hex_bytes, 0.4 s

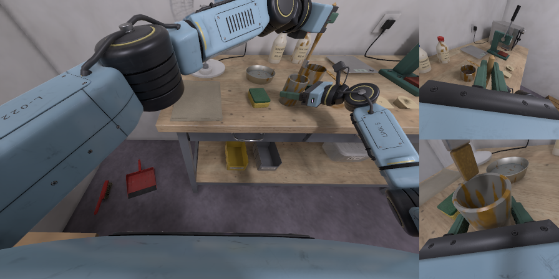R 316 309 505, -62 31 72, 75 0 66, 72. L 320 84 494, 90 11 43, 43 0 -90, 11. Camera 355, 0 78 63, 100 0 0

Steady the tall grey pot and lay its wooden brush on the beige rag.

80080080080080080070A8558047F1800800800FFF
